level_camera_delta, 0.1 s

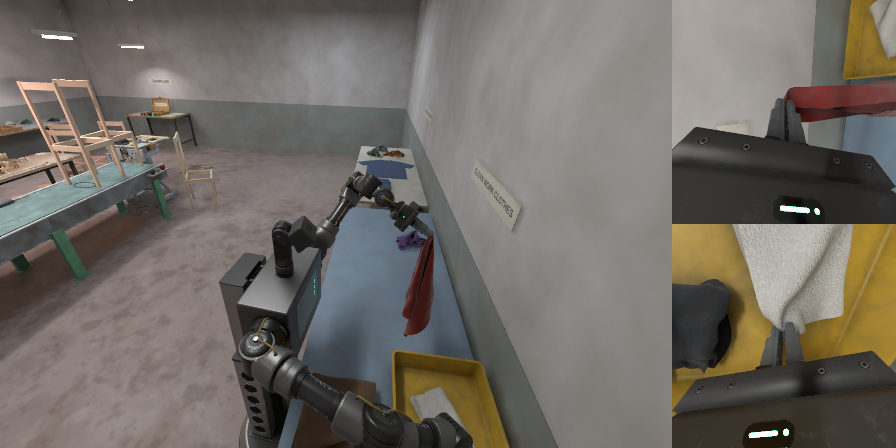R 410 1122 368, 28 96 9, 92 -30 27, 6. L 352 542 872, 75 43 -51, -35 90 24, 2. Base. Camera 1180, 1 50 86, 100 -2 0

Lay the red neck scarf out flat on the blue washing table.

R492511490498499505501 L500500500500500500499 B500500500
